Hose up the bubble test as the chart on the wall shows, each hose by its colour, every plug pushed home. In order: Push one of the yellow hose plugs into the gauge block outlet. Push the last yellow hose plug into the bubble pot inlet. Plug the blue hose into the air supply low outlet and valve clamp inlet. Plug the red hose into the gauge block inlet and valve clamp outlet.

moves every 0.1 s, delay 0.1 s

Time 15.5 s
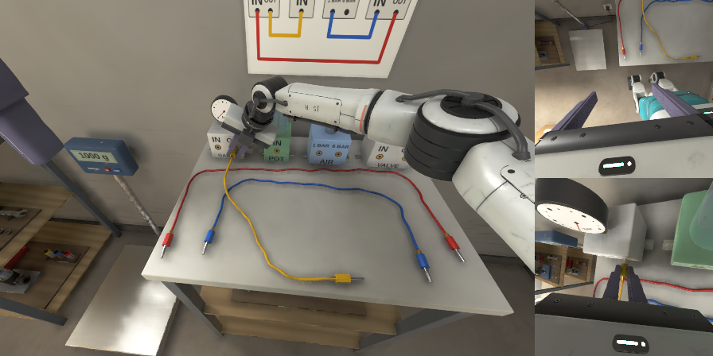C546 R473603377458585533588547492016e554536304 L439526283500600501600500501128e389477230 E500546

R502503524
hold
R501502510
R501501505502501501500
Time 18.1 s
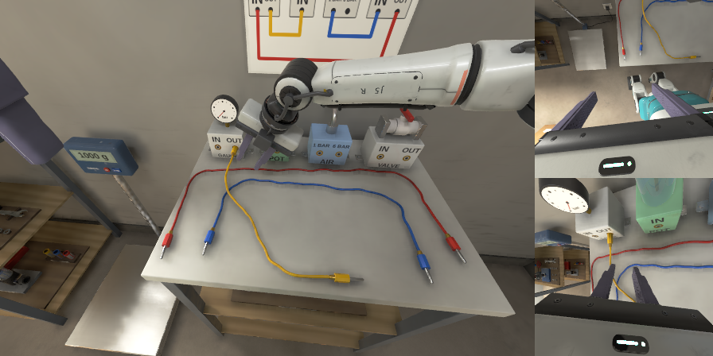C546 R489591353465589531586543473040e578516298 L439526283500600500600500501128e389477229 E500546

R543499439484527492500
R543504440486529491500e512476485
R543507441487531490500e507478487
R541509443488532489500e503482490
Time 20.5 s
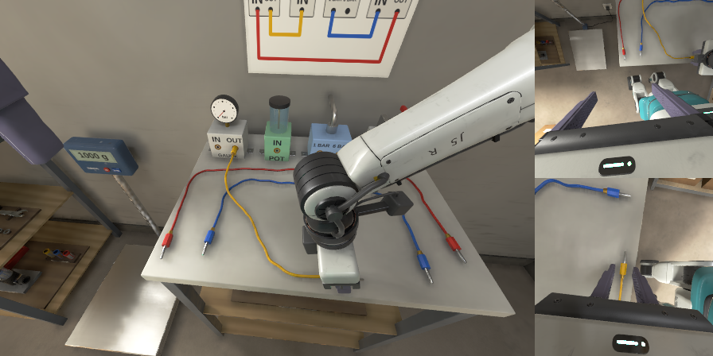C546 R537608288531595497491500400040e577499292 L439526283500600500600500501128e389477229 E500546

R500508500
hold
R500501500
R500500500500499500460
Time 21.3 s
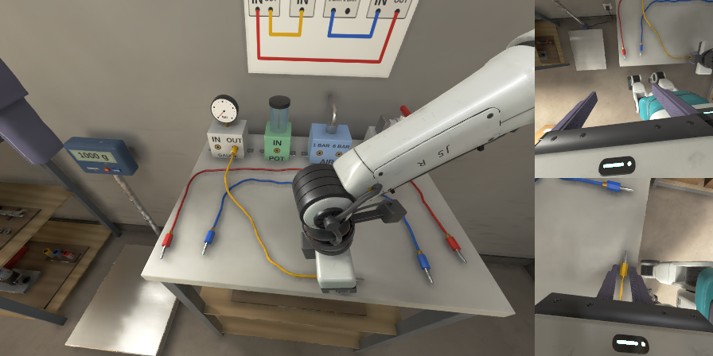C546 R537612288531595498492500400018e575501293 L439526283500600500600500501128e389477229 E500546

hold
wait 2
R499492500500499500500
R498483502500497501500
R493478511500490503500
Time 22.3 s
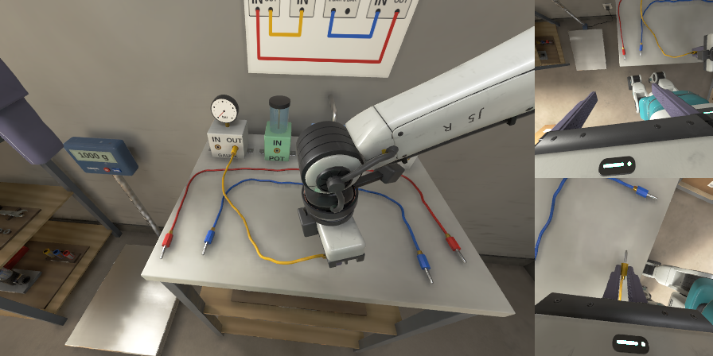C546 R531600298523597504518499402015e581498290 L439526283500600500600500501128e389477229 E500546

R474495562505461508500
R474502565506460507500
R474507566508461506500e499522511
R476509564510463505500e496521510
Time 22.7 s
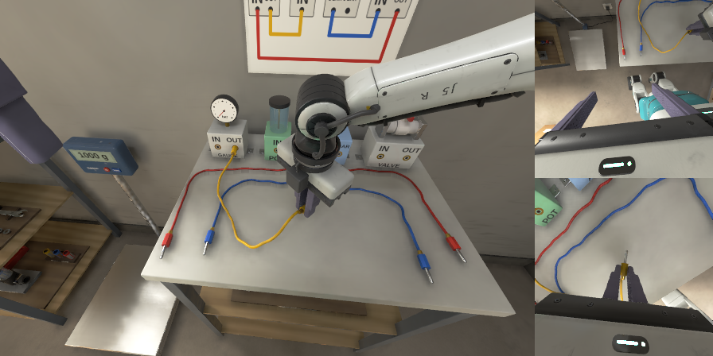C546 R520598324505599516568509427015e584505292 L439526283500600500600500501128e389477229 E500546

R478509560511466504500e495522510
R482509554511471503500
R485508547510476501500
R489506537508483500500
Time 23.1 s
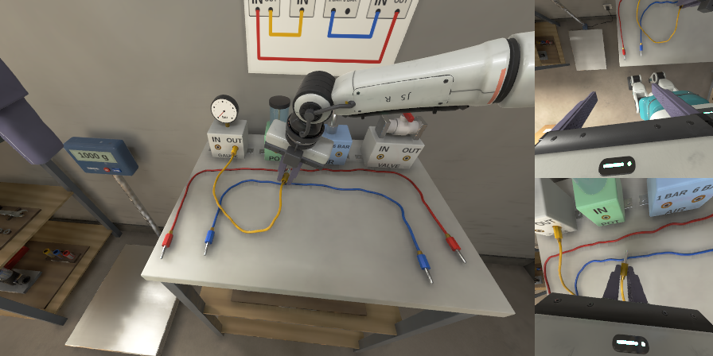C546 R511602350488595528594520472015e582515297 L439526283500600500600500501128e389477229 E500546

R492503528505489501500
R495501518
R498500510501498500500
R499500504
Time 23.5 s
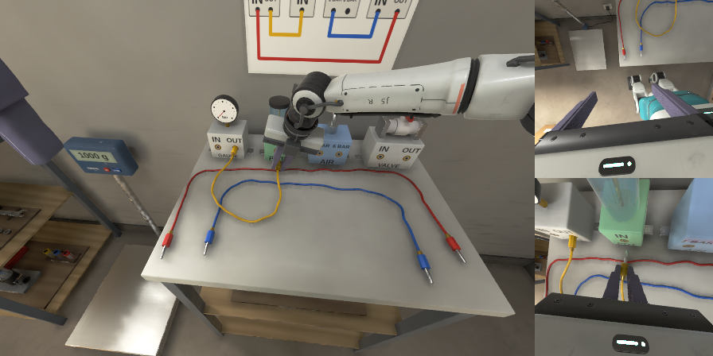C546 R507603363481593532597523491015e579521299 L439526283500600500600500501128e389477229 E500546

hold
R500500500
hold
hold
R498499501499501500500
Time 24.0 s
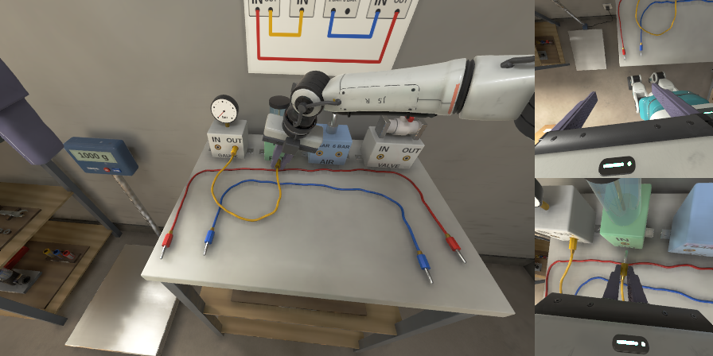C546 R507603364481593532597522492015e578521299 L439526283500600500600500501128e389477229 E500546

R497499503
R497499504499500500500
R498499505499500500500
R499499507
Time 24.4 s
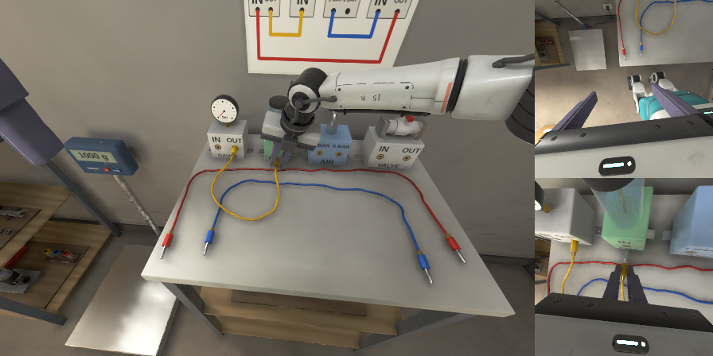C546 R506603366482593531597522491015e576522300 L439526283500600500600500501128e389477229 E500546

R500499508
R500500507
R501500506
R501500504
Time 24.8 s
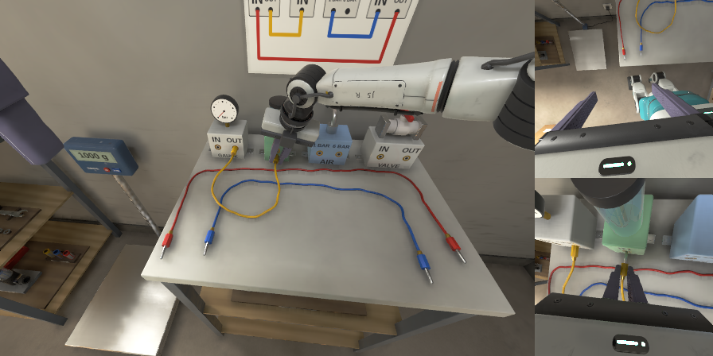C546 R506603369482593531597522491015e574523301 L439526283500600500600500501128e389477229 E500546

hold
hold
hold
R501500506
R501501513
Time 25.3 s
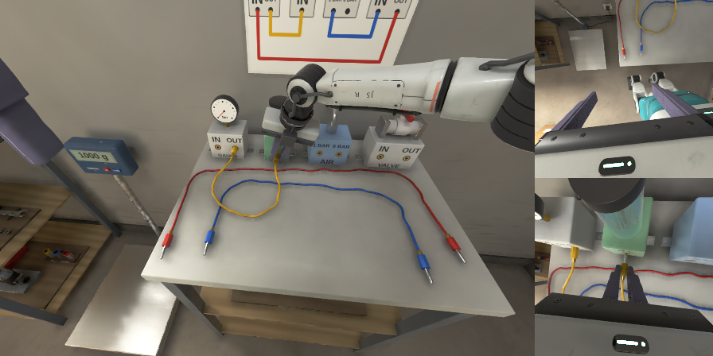C546 R506603370482593531597522491015e574523301 L439526283500600500600500501128e389477229 E500546

R502502516
R502503520502501500500
R502503520
R503504523
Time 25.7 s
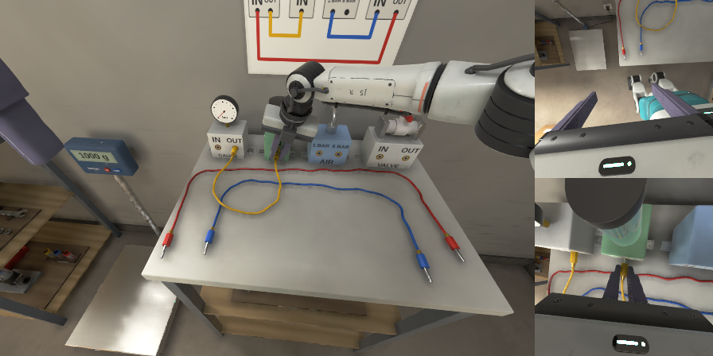C546 R506603374482594530597521490015e570526303 L439526283500600501600500501128e389477230 E500546

R503504524
R502503520
R501502510
R501501505502500501500
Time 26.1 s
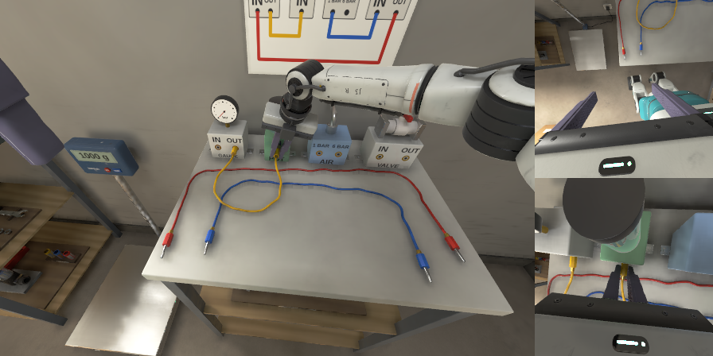C546 R507603376482594529597521490015e569527303 L439526283500600501600500501128e389477230 E500546

R500500501
R500500498
R500500497500500500500
hold
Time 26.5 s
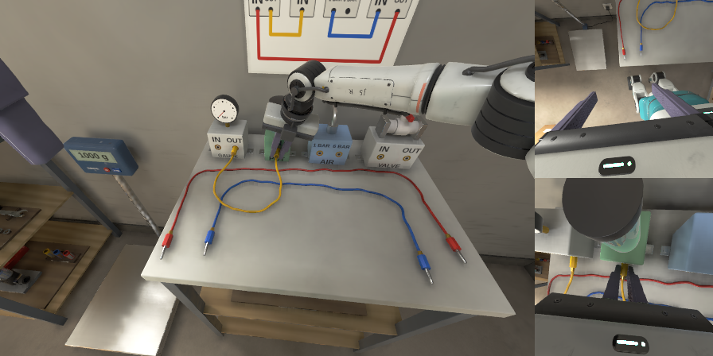C546 R507603375481593531597522491015e571526301 L439526283500600500600500501128e389477229 E500546

hold
R500499497499500500511
hold
hold
hold
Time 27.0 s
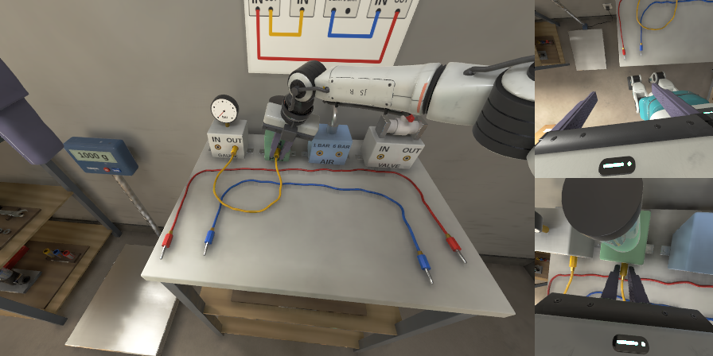C546 R507603375481593530597522491026e571526301 L439526283500600500600500501128e389477229 E500546

R500500500
hold
R500499499500500500514
R500496497
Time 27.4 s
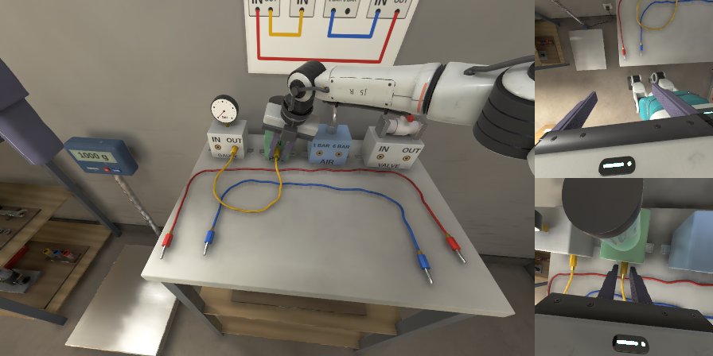C546 R507603375481594530597522491037e571526301 L439526283500600500600500501128e389477229 E500546

R503492492
R506489486
R512486479499503501500e521480492
R520484472496509502500e528478488
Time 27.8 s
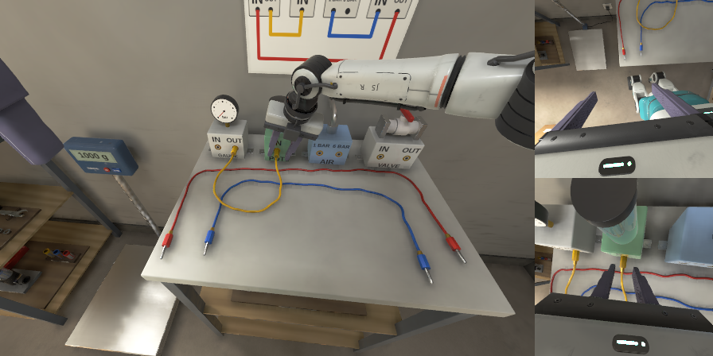C546 R509599370481593530597523490040e575523300 L439526283500600500600500501128e389477229 E500546

R526484467493515504500
R531486464491522505500
R535490463488529506500
R538493463486534506500
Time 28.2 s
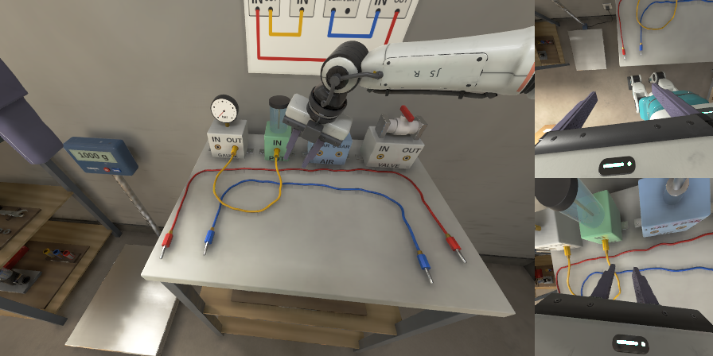C546 R521592355483595526589526462040e589514294 L439526283500600500600500501128e389477229 E500546

R540496462485538506500
R541497461484541506500e532492476
R542499460483544504500e529494476
R542500460483546503500e527495475
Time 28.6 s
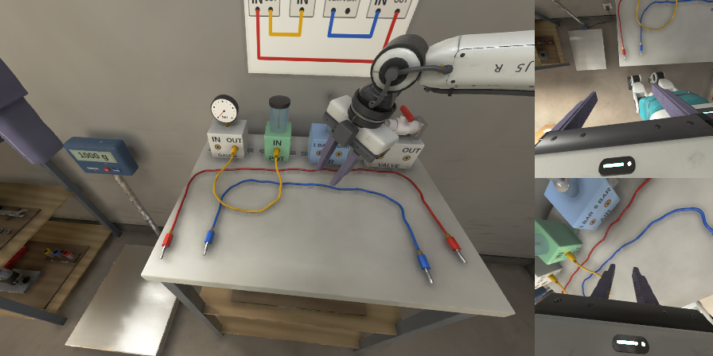C546 R538590339485598514549519415040e604510284 L439526283500600500600500501128e389477229 E500546

R542503461484547501500
R541505462484547499500
R539506463484547497500
R537507465484547496500e520509479
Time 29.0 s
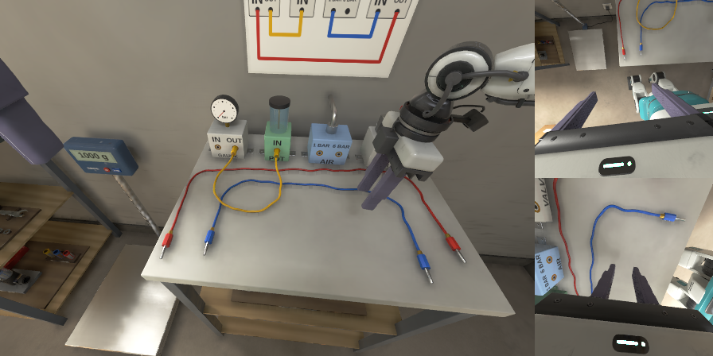C546 R556591322489599499480497402040e616509273 L439526283500600500600500501128e389477229 E500546

R534508467486546494500e519514481
R532508470487544493500e517515482
R529507473488541492500e514514484
R525506476488538491500e511515488
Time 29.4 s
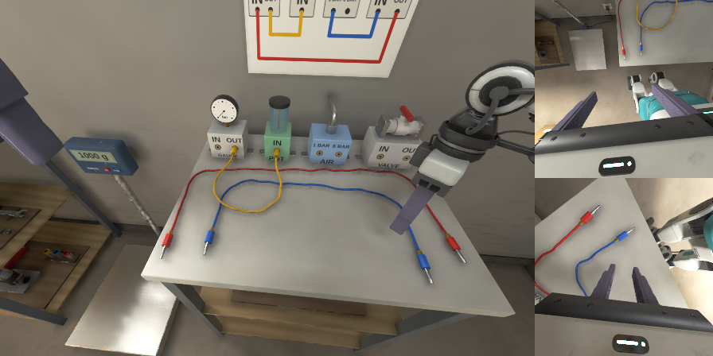C546 R571595308492599485422485439040e625515263 L439526283500600500600500501128e389477229 E500546

R521505479490534491500
R518504483491531491500
R514503486492527491500
R510501490494522492500
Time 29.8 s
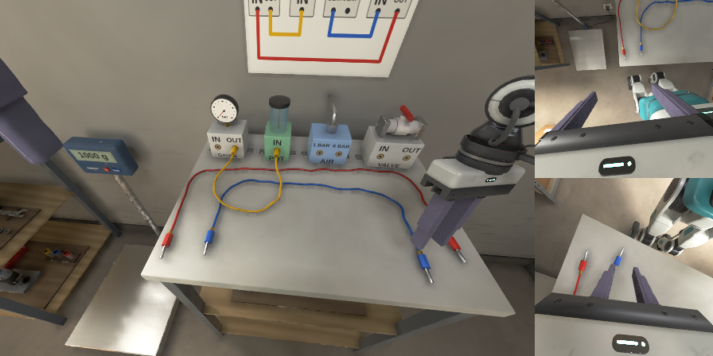C546 R580596299495596474401491487040e629519258 L439526283500600500600500501128e389477229 E500546

R508501493496517494500
R505500496497512496500
R502500498498506497500
R500500500499502498500
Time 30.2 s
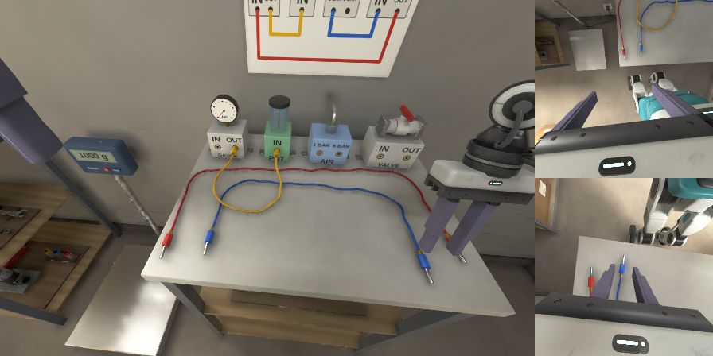C546 R583597296496595469401499511040e630520257 L439526283500600500600500501128e389477229 E500546

R500500500
hold
hold
hold
L498500500500498499500
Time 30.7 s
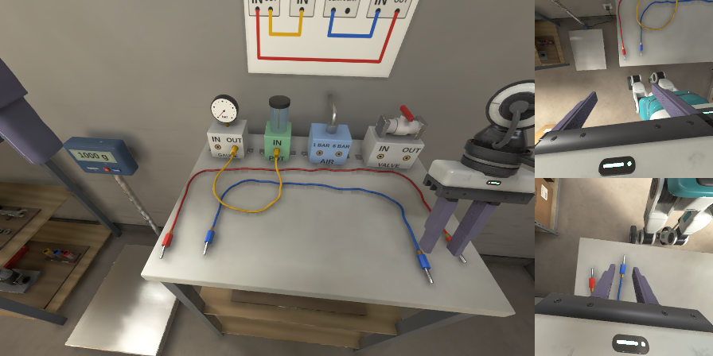C546 R583597296497595469401500512040e629520258 L439526283500600500600500501128e389477229 E500546

L496500500500496498500
L493499500501494497500
L490499499501491496500
L487500498501488495500
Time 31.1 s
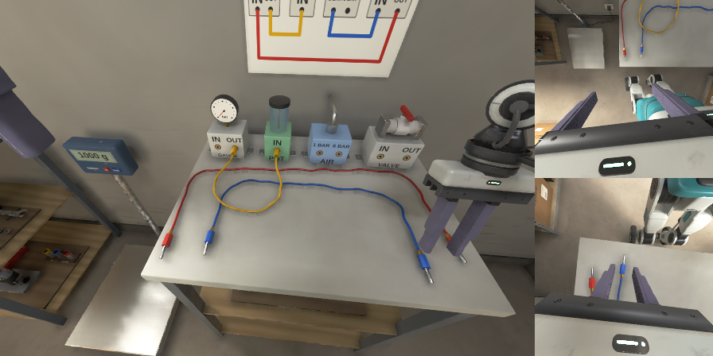C546 R583597296497595469401500512040e629520258 L437526283504600501600496508128e387479228 E500546

L486500499500486494500
L485501499499484492500e485516488
L483503498499482491500e483520486
L483505497499481490500e481525486
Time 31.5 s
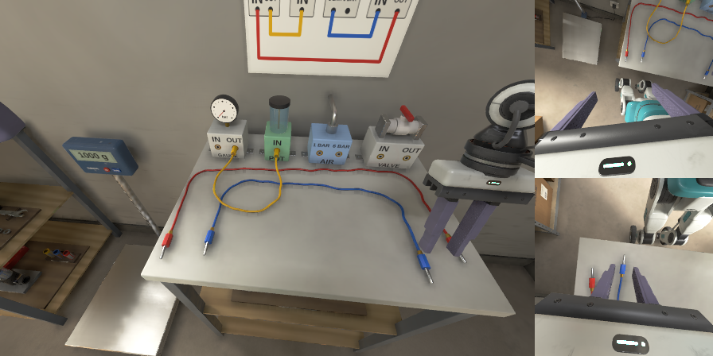C546 R583597296497595469401500512040e629520258 L430526282514599503594485531128e381485223 E500546

L484507497497480488500e481529489
L485509498495480487500e480533491
L487512498494480486500e481536495
L491514499492480485500
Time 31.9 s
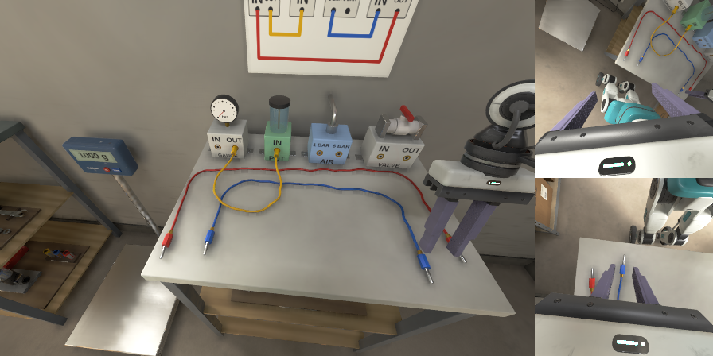C546 R583597296497595469401500512040e629520258 L423529281532595505576471558128e372498218 E500546

L496516500490482485500
L501518501488484485500
L507519502486486486500
L514519504484488486500e492542521
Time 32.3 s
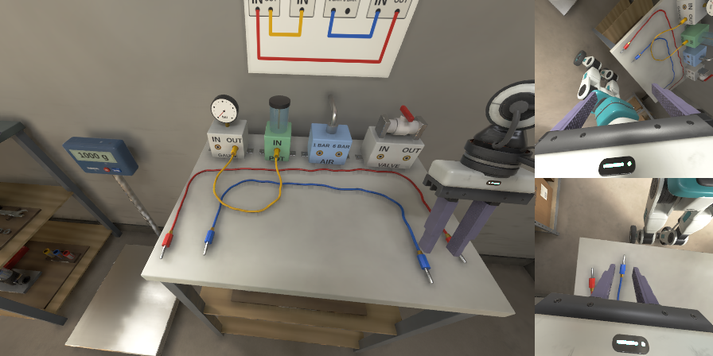C546 R583597296497595469401500512040e629520258 L422537281553585502549467581128e365518220 E500546

L520518505482490488500e496542528
Re500500500 L525517506480492490500e500540536
L530516506478493493500e504535540
L533512508477494497500e508526543
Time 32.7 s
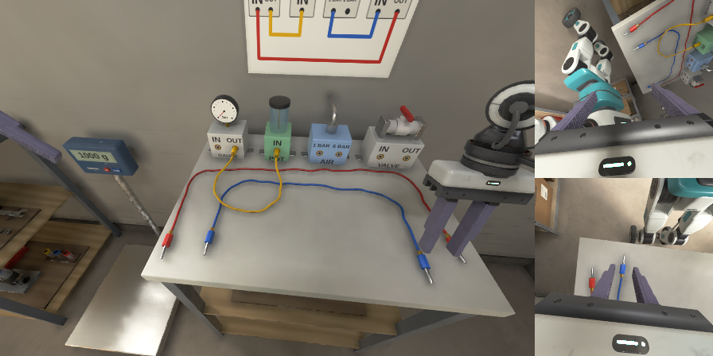C546 R583597296497595469401500512040e629520258 L432545283568573488532486594128e363536232 E500546

L530510511477492501500e511515542
L527510514476489504500e511508535
L525511514477487507500e512503532
L526511513478488510500e513496532
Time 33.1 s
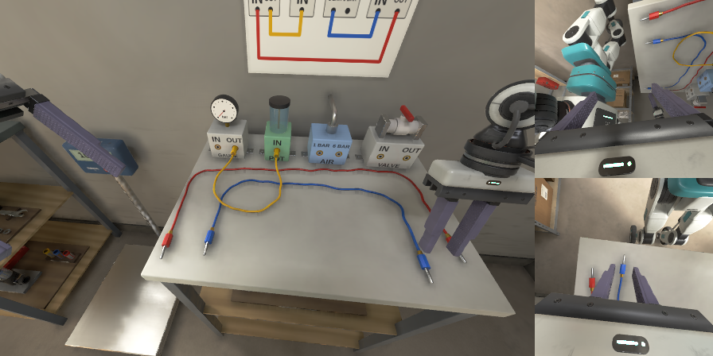C546 R583597296497595469401501512040e629520258 L446550289568567471516526595128e369545254 E500546

L526512512479488513500e513491530
L525512511480488515500e515488530
L524513510481487517500e516485528
L522514509483486520500e517482527
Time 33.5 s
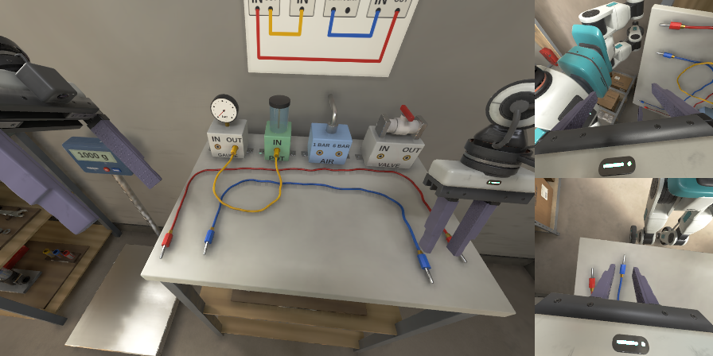C546 R583597296497595469401501512040e629520258 L458556294559570460490555583128e376540268 E500546

Re500501500 L519515508486486521500e518479524
L515515509488486522500e518476521
L511514509490485523500e518474518
L507514509493484523500e517476515
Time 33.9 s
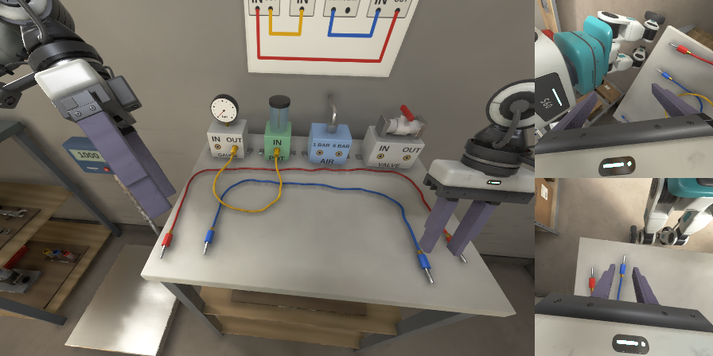C546 R583596296497595469401501512040e629519258 L464561298544578456458561567128e382531276 E500546

L504513509495484523500e516476512
L500513510497483522500e517473510
L497511511498483521500e516474507
L494509511500484520500e516474505
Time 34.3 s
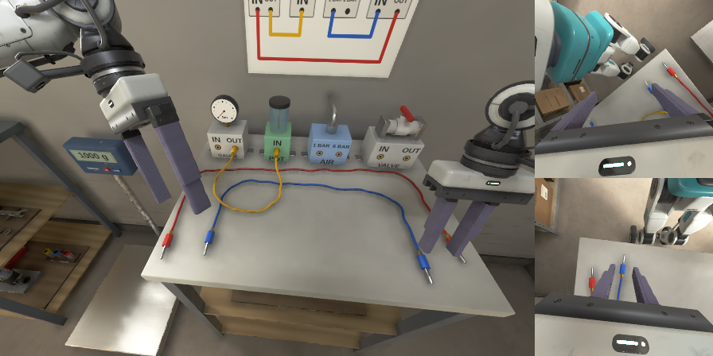C546 R583597296497595469401500512040e629520258 L465567302526587459424545547128e390521282 E500546

L492507511501485519500e515477504
L491505511502486517500e514479502
L491504511502487515500e513481501
L491503510503488513500e511483500
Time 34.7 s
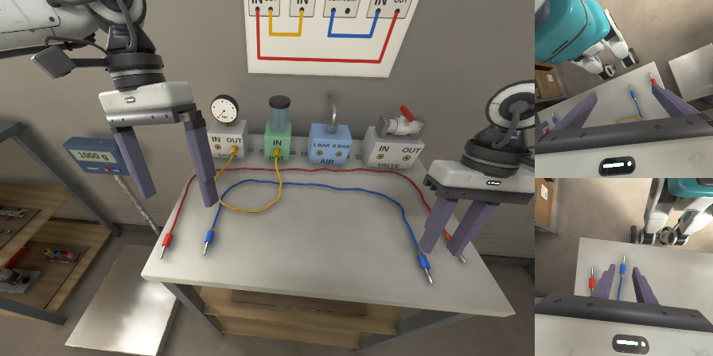C546 R583597296497595469401500512040e629520258 L461570307508593464405518525128e398508284 E500546

L491502509503489511500e509485499
L491501507503491509500e507488499
L493500506502493508500e506490499
L495500504502495506500e505493499
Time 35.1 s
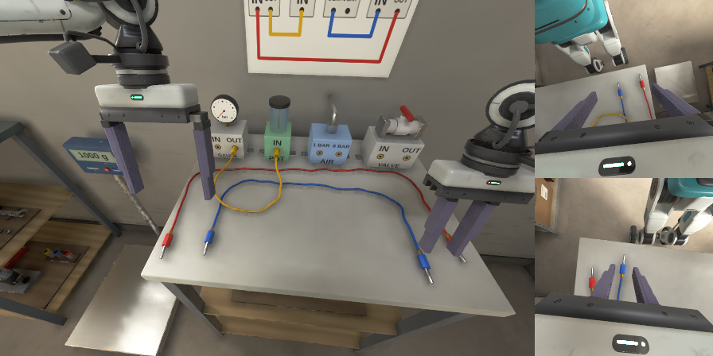C546 R583597296497595469401500512040e629520258 L457571311499595468401503511128e401503283 E500546

L497500503501497503500e502496499
hold
hold
hold
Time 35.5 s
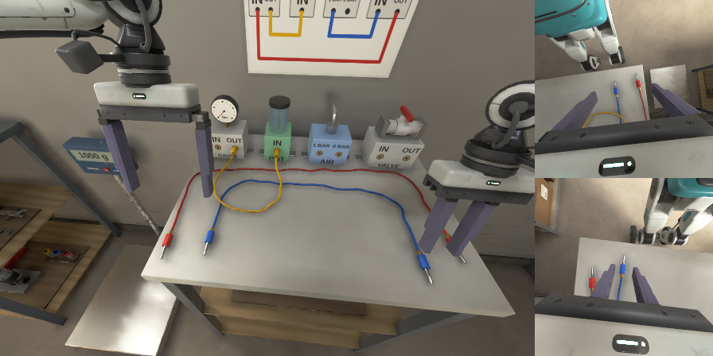C546 R583597296497595469401500512040e629520258 L456571312498595469400500509128e402502283 E500546

hold
L502505499500500500460
L504512499500500500460
L507521499500500500460
L509529499500500500460
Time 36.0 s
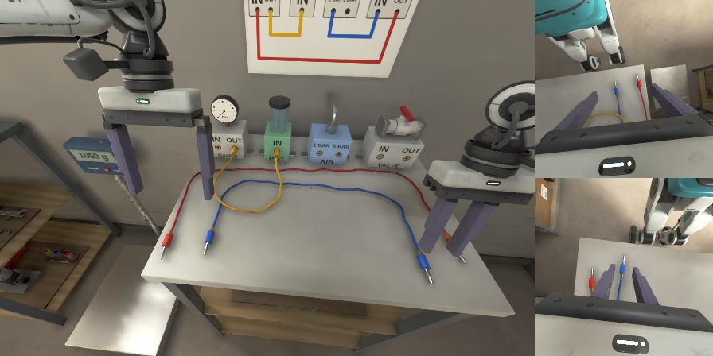C546 R583597296497595469401500512040e629520258 L457573311498595469400500509113e402503284 E500546

L510534499500500500460
L509535499501500500467
L509533499
L508528499
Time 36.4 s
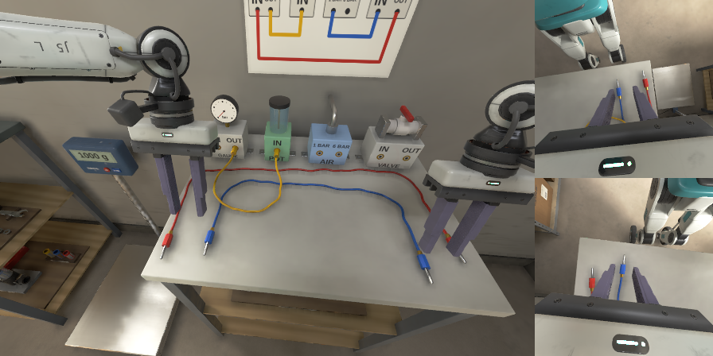C546 R583597296497595469401500512040e629520258 L461588311497595469400500509040e404508288 E500546

L507519499
L506511500
hold
L502501500
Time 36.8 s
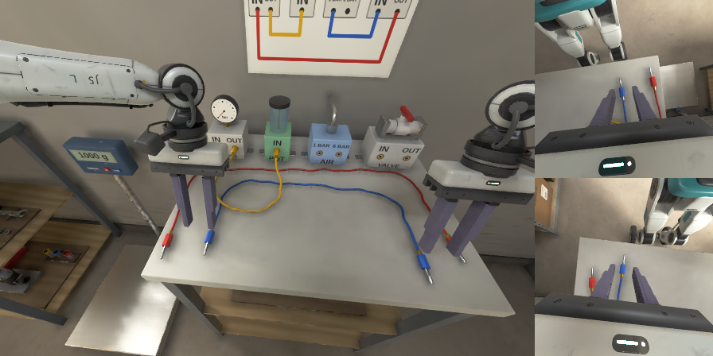C546 R583597296497595469401500512040e629520258 L464597310497595469400500509040e407513291 E500546

hold
hold
hold
R500507500 L501506501
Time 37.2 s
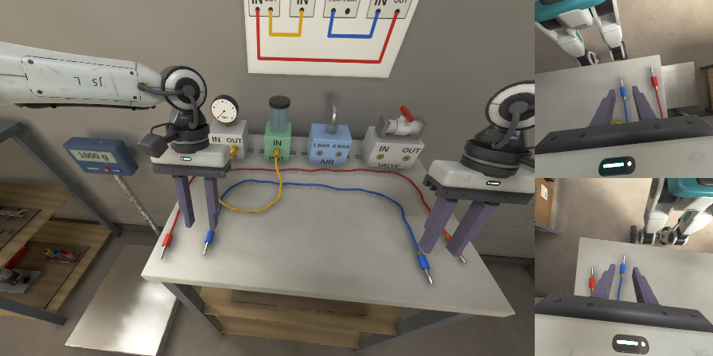C546 R583597296497595469401500512040e629520258 L465597310497595470400500509040e407513291 E500546

R500514500 L503514501e506504504
R501520501e501511502 L504521502e507508506
R501523501e502515502 L503523502e506510506
R500523501 L502523501
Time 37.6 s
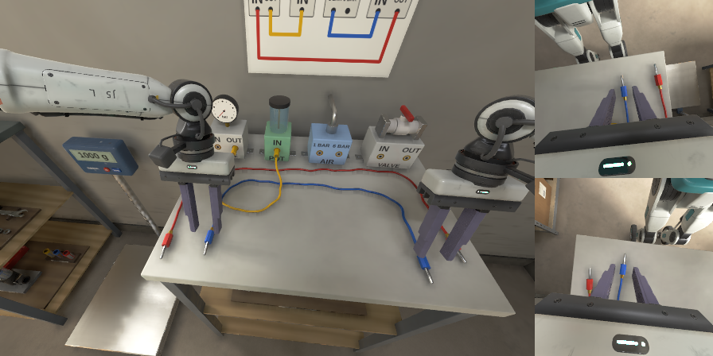C546 R583604297497595469401500512040e629522259 L466604311497595469400500509040e409514292 E500546

R500519501 L501520500
R500513500 L500514500
R500509500 L500508500
L500504500
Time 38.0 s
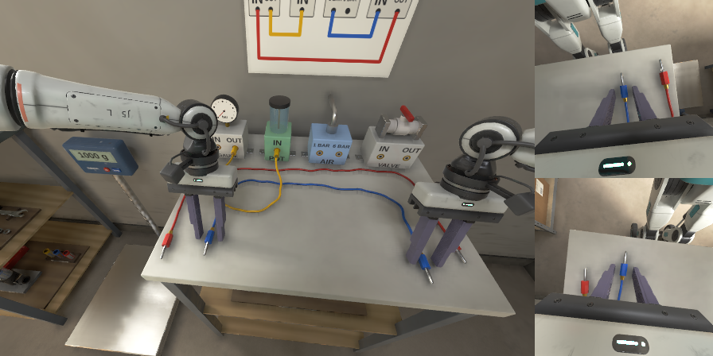C546 R583611297497595469401500512040e629526260 L467611311497595469400500509040e410519294 E500546

hold
R500500500500500500460 L500501500500500500460
hold
hold
hold
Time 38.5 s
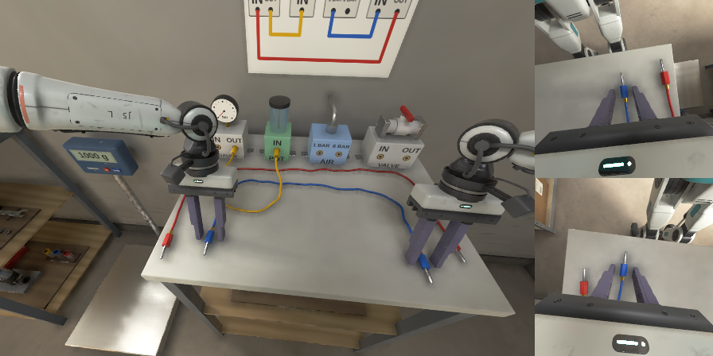C546 R583612297497595469401500512040e629526261 L467612311497595470400500509039e410519294 E500546

hold
hold
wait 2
R503496499501499501500 L498497498500501500500
R507492497501497501500 L496493497500503499500
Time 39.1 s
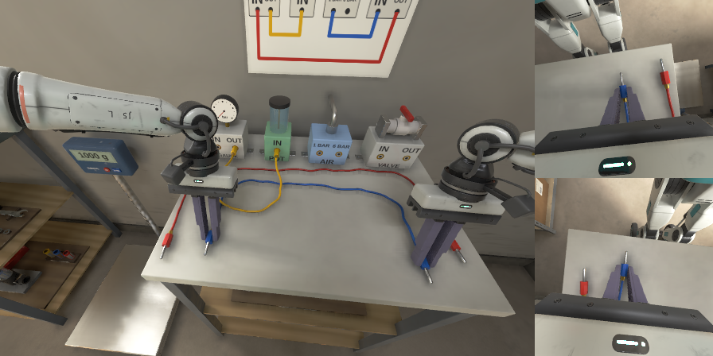C546 R583612297497595469401500512015e629526261 L467612311497595470400500509015e410519294 E500546

R517489493502491503500 L492489494501509495500
R527488490504483506500 L486487491503517492500
R535488487506476508500 L482487488505524489500
R540488485508470508500 L481487486506529487500
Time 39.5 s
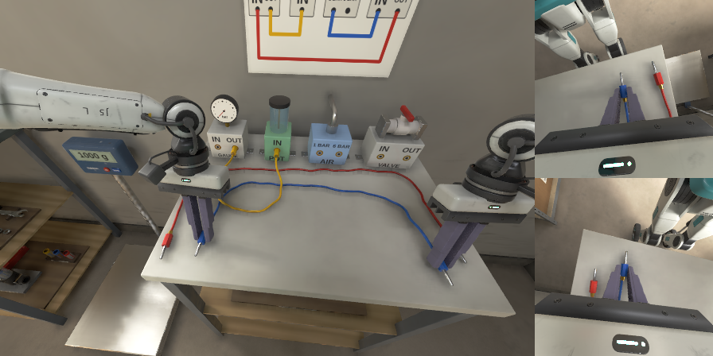C546 R590607294495596472400495497015e634528251 L463608309499596472403506523015e403517290 E500546

R540486485509465508500 L481486486507533487500
R537482487510462508500 L483482488509536487500e465499469
R530477490510459507500 L487477491511539487500e468500468
R522474493511456506500 L493474493512541487500e474502471
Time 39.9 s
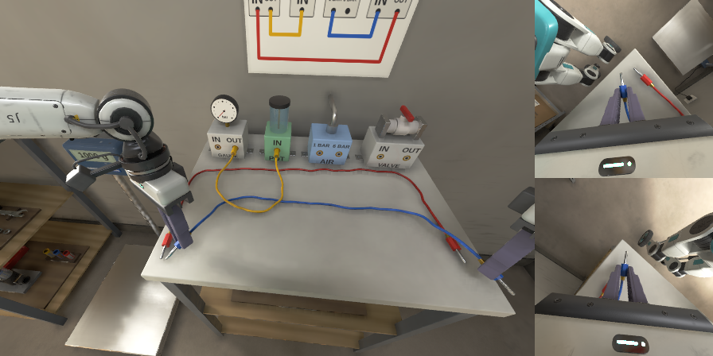C546 R609600287493599485420486441015e638539225 L454599302509598484434518573015e383517274 E500546

R508472499512455505500 L508472497513543488500e486498482
R494472506512455504500 L525471502515543490500
R486473515512454502500 L540473510517543491500
R482475524513454501500 L548476517518543492500
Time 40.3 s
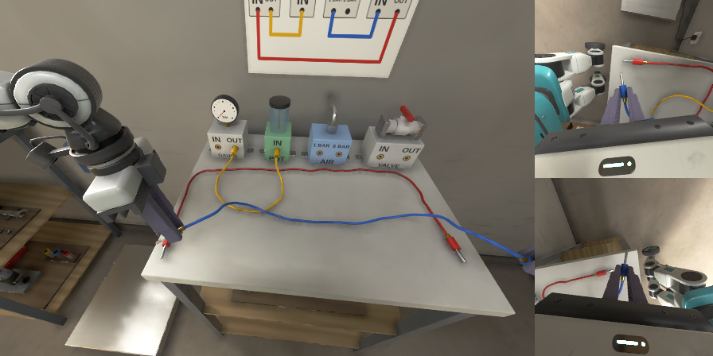C546 R612589287492600498468495405016e638542220 L458589302518598495487507599015e380516270 E500546

R481481532513455499500 L553482525518542493500e527493526
R480489538513456498500 L557489530519541494500e532495529
R480501544513458497500 L560500535520539496500
R480512547513460496500 L560512539521537497500
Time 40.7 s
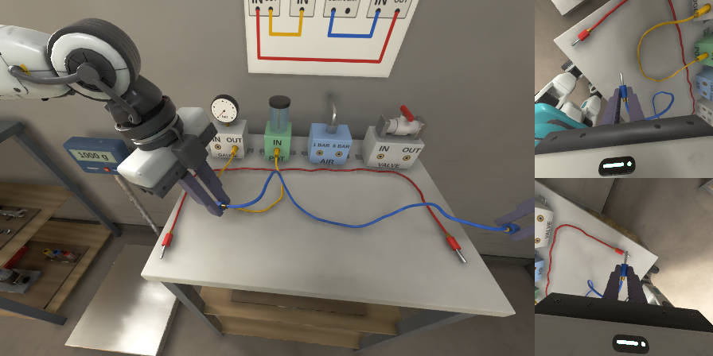C546 R603580300490599511536513408016e638536228 L481580312529596507548479585015e391513281 E500546

R481521550513462495500 L559521542521534498500
R482524551513465494500e494485529 L557524544520531498500
R483526550512469494500e492484532 L554526545519528499500
R485525550511472493500 L550527544518525500500
